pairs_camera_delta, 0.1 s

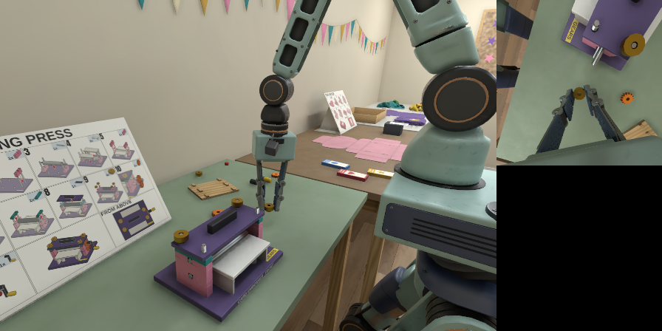R 54 94 735, -4 94 33, -99 1 -13, 26. Base. Camera 1203, 3 -94 -33

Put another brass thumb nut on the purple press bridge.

position x=-3 y=-29 z=-24 rotation rx=+0.4 ry=-8.9 rz=-3.6 grip=-26 | base forward=+0 left=+0 turn_left=+0.0
